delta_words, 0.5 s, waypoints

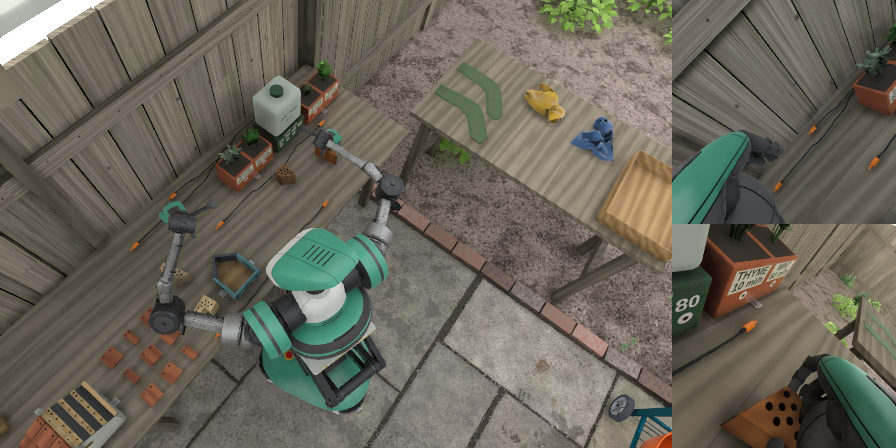R 89 1617 1120, -1 100 0, 46 1 89, 33, tips 16 14 110, 16 79 111, 6 45 63, -9 41 57, -22 41 51. L -388 1337 609, 0 100 0, 60 0 -80, 96, tips 15 12 123, 21 -106 124, 4 -106 125, -13 -107 122, -28 -104 102. Base. Camera 1678, 7 91 42, 100 -8 0

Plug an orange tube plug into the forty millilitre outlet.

R right 0 open 3t499497505i500503505m500499501r500500500l500499501 L right 0 B500500500
